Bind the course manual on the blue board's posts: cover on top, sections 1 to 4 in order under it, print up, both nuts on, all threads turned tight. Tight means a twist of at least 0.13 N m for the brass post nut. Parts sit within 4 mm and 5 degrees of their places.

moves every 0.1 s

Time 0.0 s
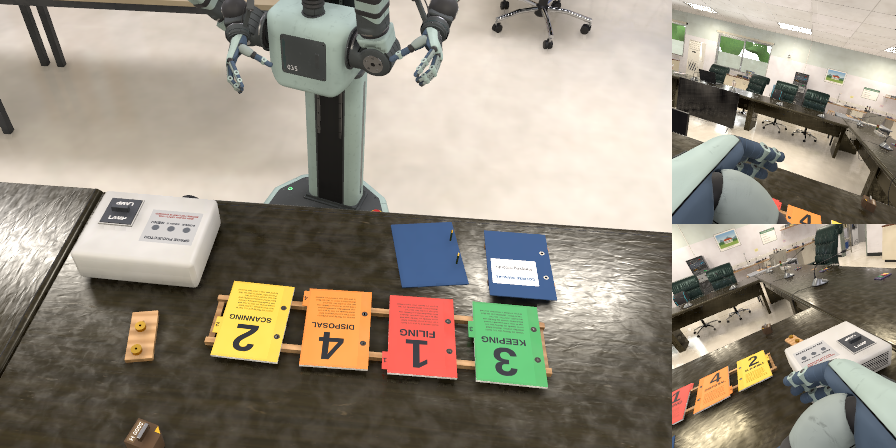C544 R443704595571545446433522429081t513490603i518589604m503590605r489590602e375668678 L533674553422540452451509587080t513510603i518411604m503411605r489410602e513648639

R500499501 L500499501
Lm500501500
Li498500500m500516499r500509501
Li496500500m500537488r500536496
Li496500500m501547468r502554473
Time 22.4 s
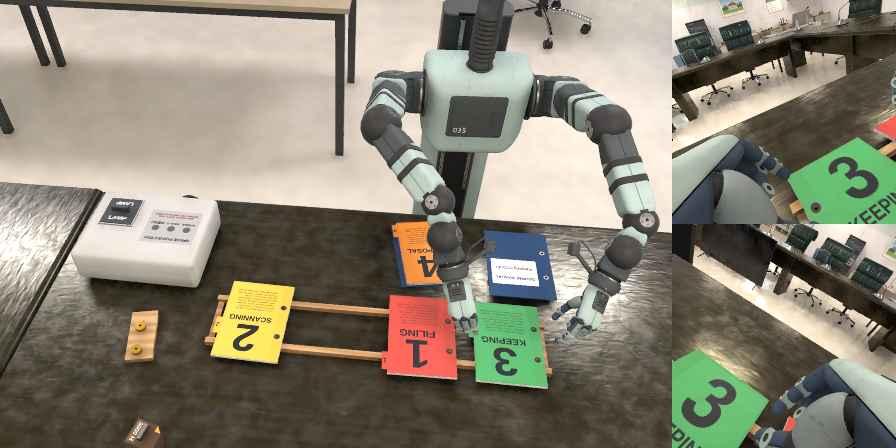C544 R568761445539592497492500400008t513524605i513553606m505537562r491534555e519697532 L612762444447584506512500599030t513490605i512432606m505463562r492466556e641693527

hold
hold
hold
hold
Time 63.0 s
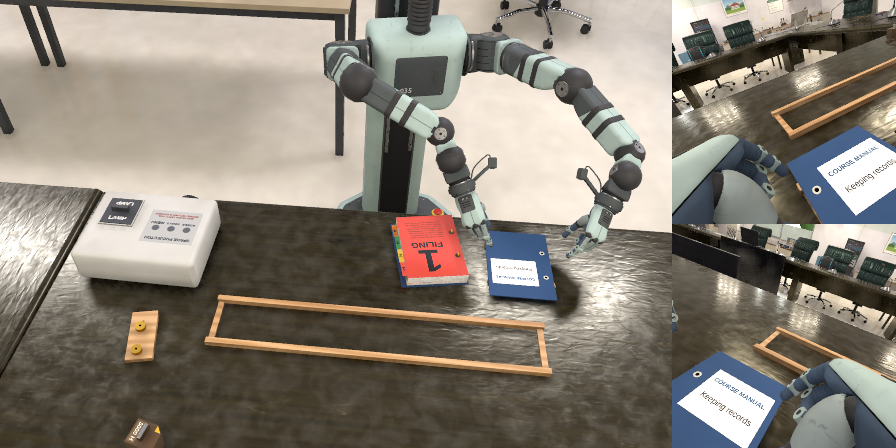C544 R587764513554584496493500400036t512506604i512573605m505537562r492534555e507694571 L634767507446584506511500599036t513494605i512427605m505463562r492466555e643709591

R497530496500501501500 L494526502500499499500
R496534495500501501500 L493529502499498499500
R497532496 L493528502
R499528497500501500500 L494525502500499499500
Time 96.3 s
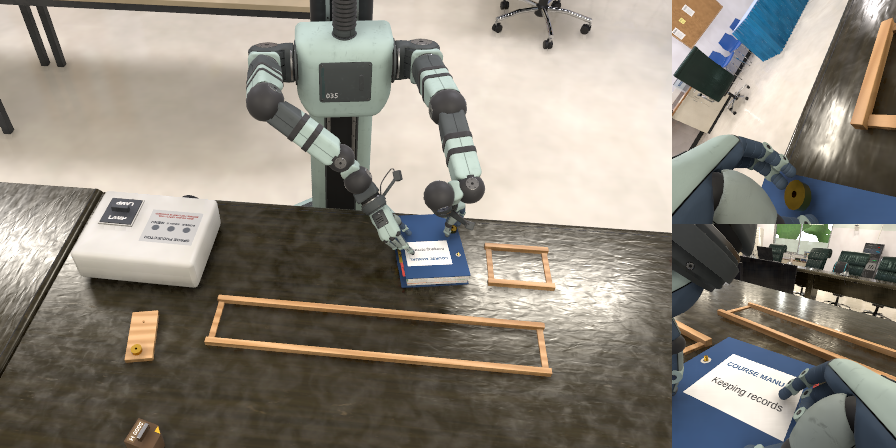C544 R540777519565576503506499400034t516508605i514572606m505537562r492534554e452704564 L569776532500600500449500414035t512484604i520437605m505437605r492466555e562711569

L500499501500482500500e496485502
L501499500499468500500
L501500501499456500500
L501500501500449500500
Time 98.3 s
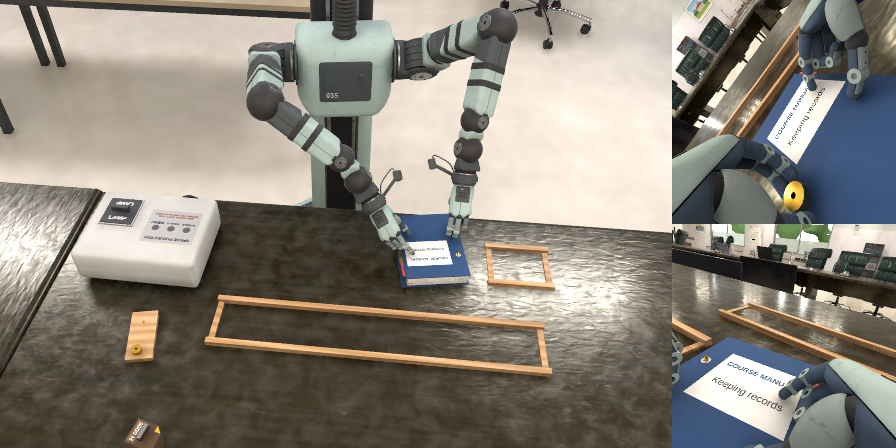C544 R540777519565576503506499400034t516508605i514572606m505537562r492534554e452704564 L569776532500600500506500600026t513480605i520441605m505442605r492466555e590674598

L499499499499463500500t500489500i500511500m500506500
L499499499500484500500t500496500i500506500m500506500
L499500499500510500500t501499499i500502499m500502499
L500501500500531500500t502492497i499504498m500505497r500500499e530510512
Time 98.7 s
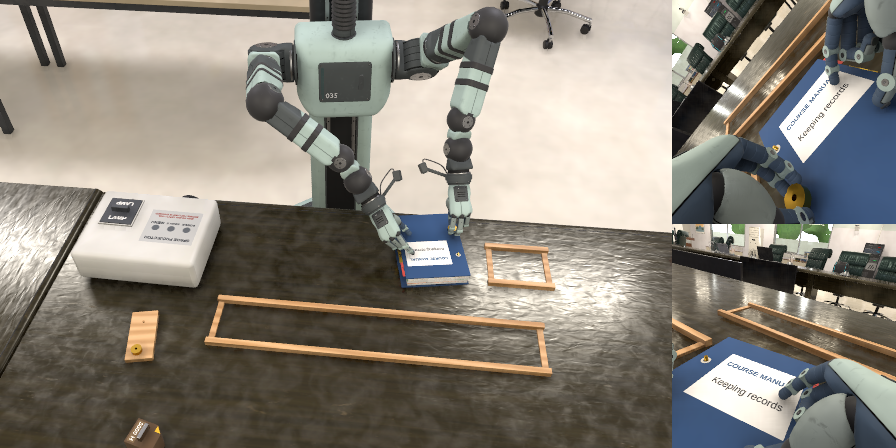C544 R540777519565576503506499400034t516508605i514572606m505537562r492534554e452704563 L569776532500600500497500600018t512478605i520447606m505446606r492466555e584672595

L500500501500545500500t502485495i499506498m500507497r500500497
L500500501501553500500t502481494i498509497m499509496
L499500500500556500500t501483495m499509497
L499499500500556500500r500500498
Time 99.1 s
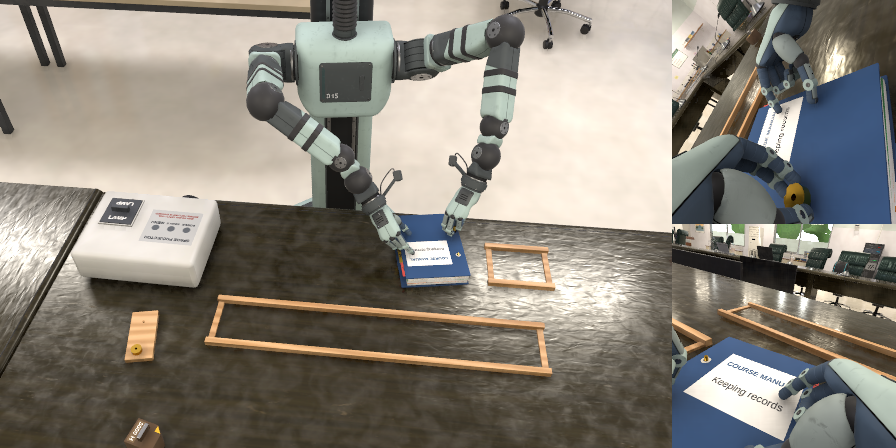C544 R540777519565576503506499400034t516508605i514572606m505537562r492534554e452704564 L569776532500600500567500574016t513476604i520447605m504448605r492466552e595678599

L499499501500556500500r500500498
L499499501500557500500m500507497r500500498
L499500501500557500500
L499500501500556499500r500500498
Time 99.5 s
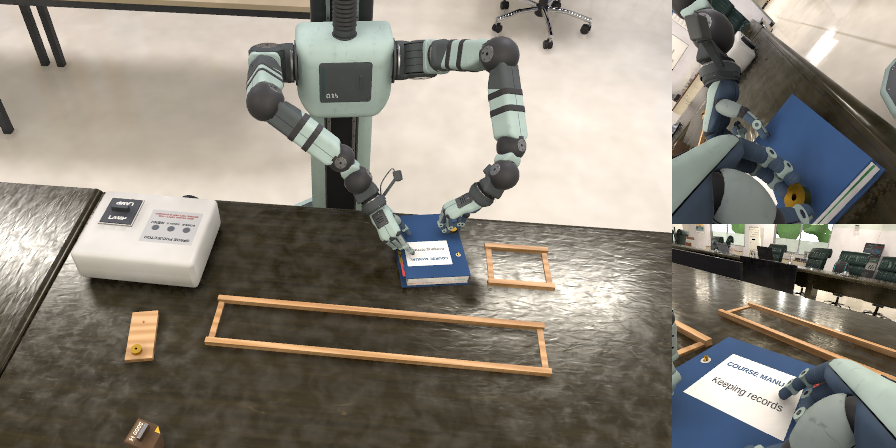C544 R540777519565576503506499400034t516507605i514572606m505537562r492534554e452704564 L569776532500600499600500500016t513476604i520447605m504448605r492466550e592687589

L499500501501556499500
L499500501501556500500
L499500501501556500500t499483494r500499499
L499500501500556499500
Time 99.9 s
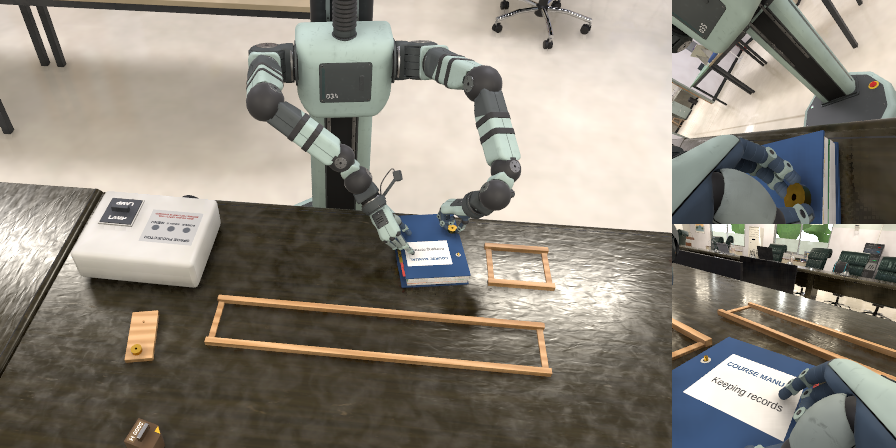C544 R540777519565576503506499400035t516507605i514572606m505537562r492534554e452704564 L569776532500600500568500426016t513476604i520447605m504448605r492466548e582699577

L498500501500556499500e464518482
L498500501501555499500r500499499
L498500501501555499500
L499500501500551499500t499491498i500504499m500503499
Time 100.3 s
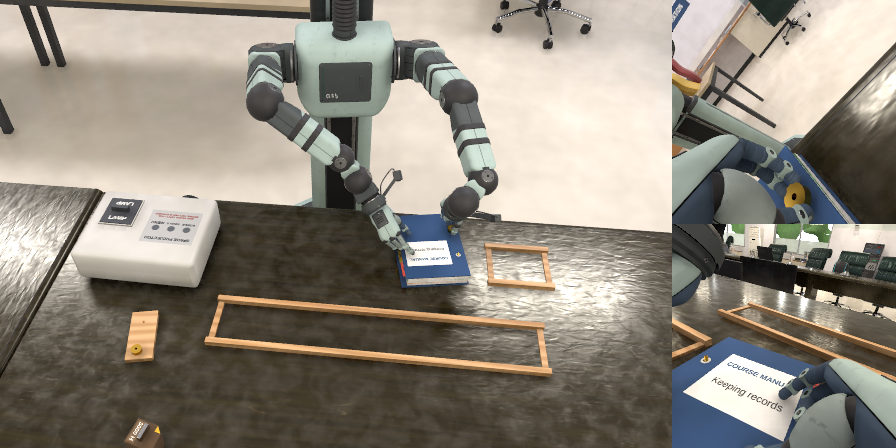C544 R540777519565576503506499400035t516507605i514572606m505537562r492534554e452704564 L569776532500600500493500400016t513476604i520447605m504448605r492465547e568705571

L499499501500541499500t500501500i500501500m500500501r500501501
L498499501500526500500i500499500m500499500
L499500501500511500500t500501500
Lt500501500i499500499m500499499
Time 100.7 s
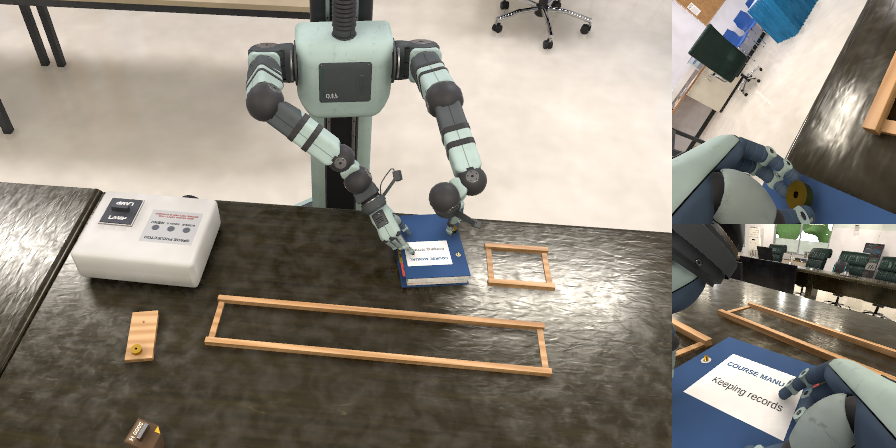C544 R540777519565576503506499400035t516507605i514573606m505537562r492534554e452704564 L569776532500600500461500408019t513477604i520444606m504447605r492466548e559705569

Lm500499500
Lt500505500i500496500m500494500
Lt500507500i500492500m500491500r500500503
Lm501492500r500501505
Li500496500
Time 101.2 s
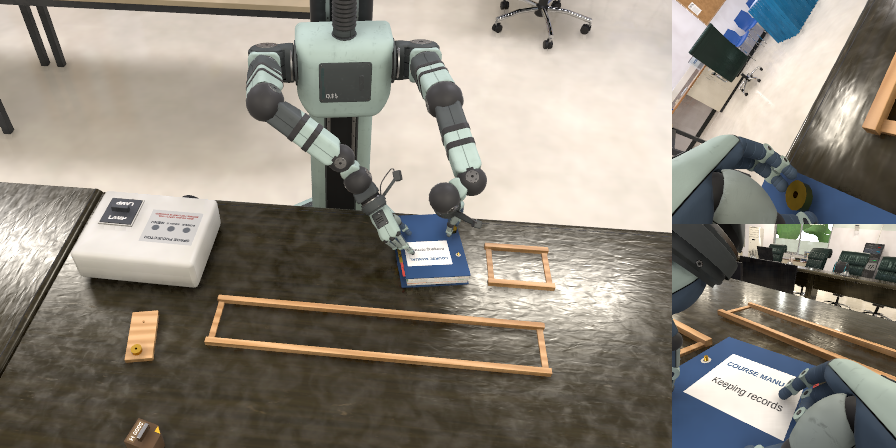C544 R540777519565576503506499400035t516507605i514572606m505537562r492534554e452704564 L569776532500600500461500408033t513483604i520437605m504438605r492466551e559705569

L501501500r500500504
hold
hold
Lr500500501
hold
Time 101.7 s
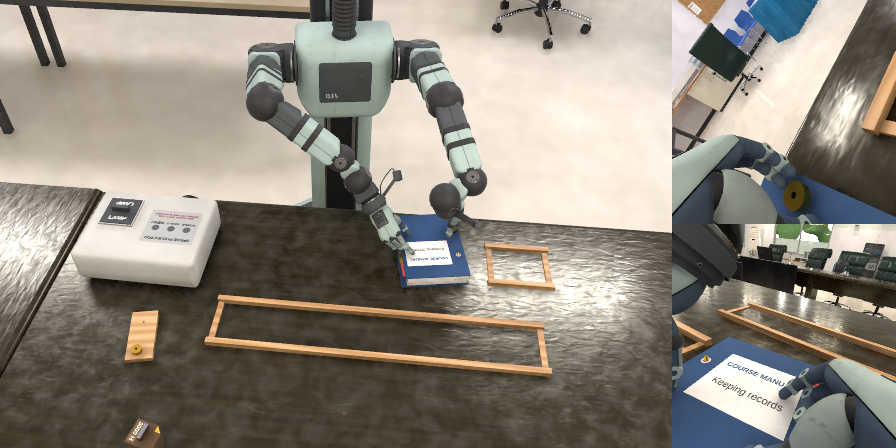C544 R540777519565576503506499400035t516507605i514572606m505537562r492534554e452704564 L569776531500600500462500408035t513485604i520436605m505437605r492466555e559706569

L500500502500501500500
L500499502500499500500e498498500
L500499501500488500500e504495501
L500499501500475500500
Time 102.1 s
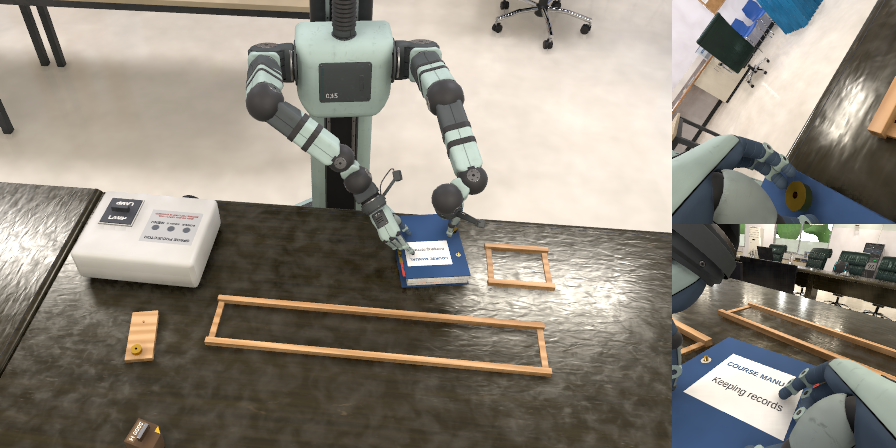C544 R540777519565576503506499400035t516507605i514573606m505537562r492534554e452704564 L569776532500600500473500404035t513485604i520436605m505437605r492466555e559704569

L501500501500460500500
L501500501500450501500
L501500501500445501500
L500499501499444500500
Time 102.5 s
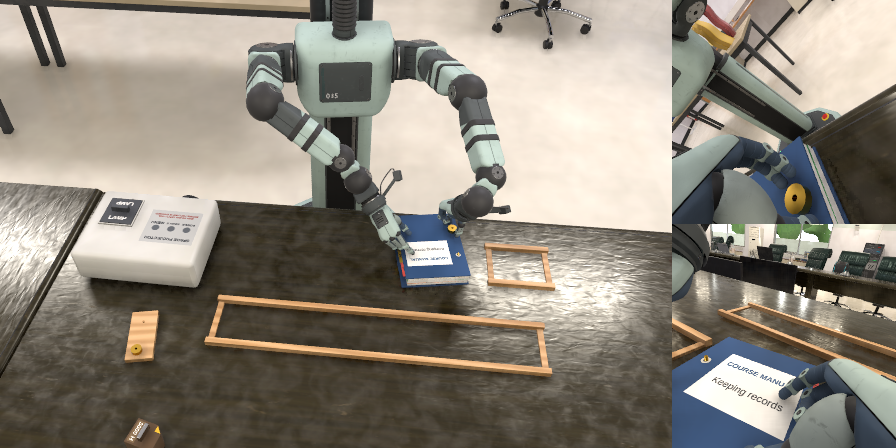C544 R540777519565576503506499400035t516507605i514573606m505537562r492534554e452704564 L569776532500600500545500411035t513485604i520436605m505437605r492466555e573702573

L500499501499444500500
L500499501500444500500
L500500500500445501500
L500500500499445501500
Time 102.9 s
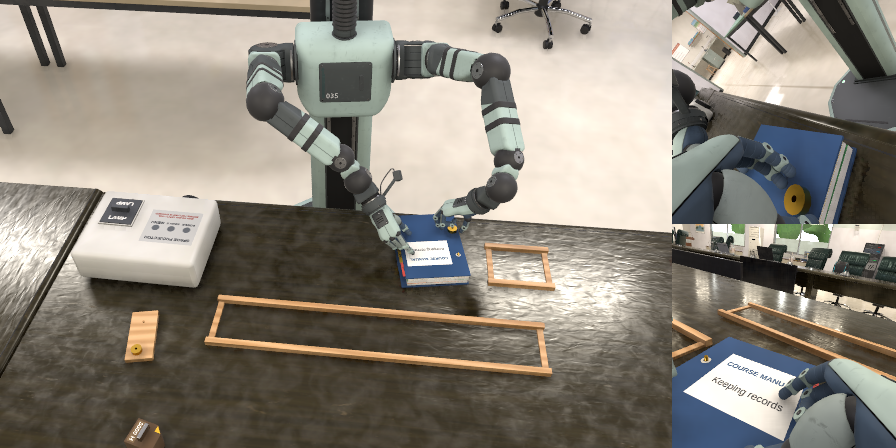C544 R540777519565576503506499400035t516507605i514573606m505537562r492534554e452704564 L569776532500600500596500472035t513485604i520436605m505437605r492466555e587694582

L500500500499444500500
L500499500500444500500e524478531
L500499500500444500500
L500500500499444500500
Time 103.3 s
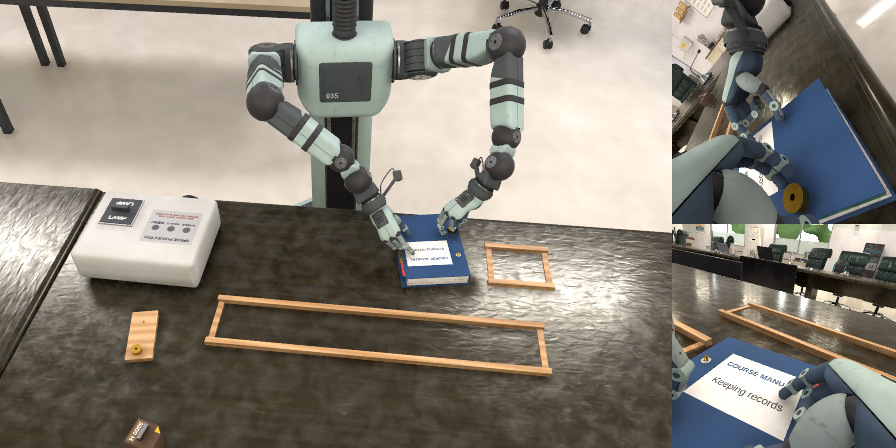C544 R540777519565576503506499400035t516507605i514573606m505537562r492534554e452704564 L569776532500600501585499552035t513485604i520436605m505437605r492466555e597684595

L499500499499444500500
L500499499499445500500t500499500i500502500m500502500
L500499499499445500500t500495500i500505500m500505500
L499499499499447500500t500492500i500508500m500508500
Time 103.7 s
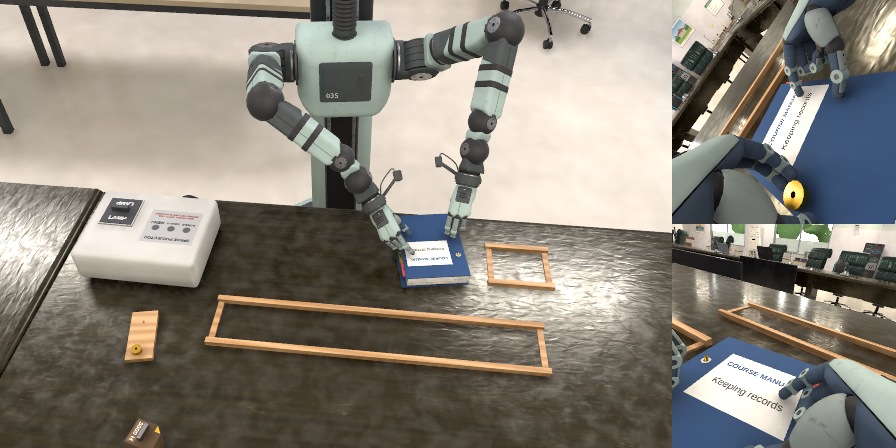C544 R540777519565576503506499400035t516507605i514573606m505537562r492534554e452704564 L569776532500600501520499598029t513482604i520440605m505440605r492466555e595677600

L499500499499455500500t500489500i500510500m500510500
L499500498499467500500t500494500i500506500m500503500
L499500499500491500500t500497499i500501499m500502499r500500499
L500500500500516500500t501491497i499502499m500504498r500500498
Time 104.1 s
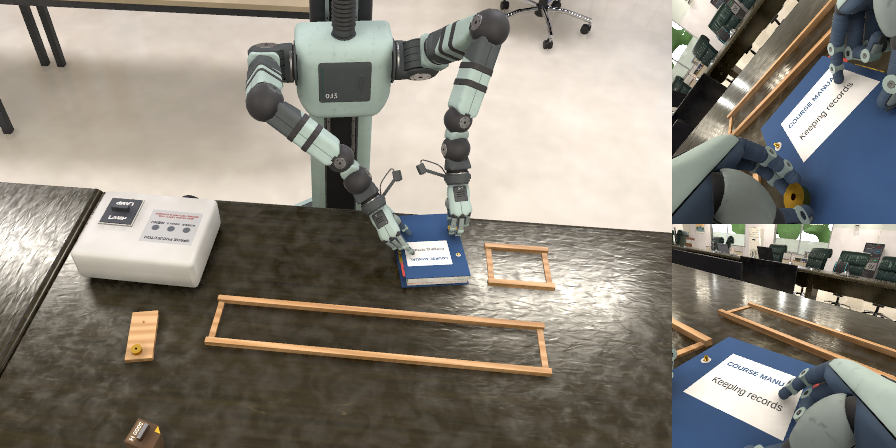C544 R540777519565576503506499400035t516507605i514573606m505537562r492534554e452704564 L569776532500600500489500599018t513476604i520446605m505445605r492466555e585673595

L501500500500536500500m500505498r500500497e533512514
L501500500500548500500t500490497i499504499m500505498
L500499500500554500500t499489496i499505498m500506497r500500498
L500499500500556500500t499488496i499506498m500507497r500500498
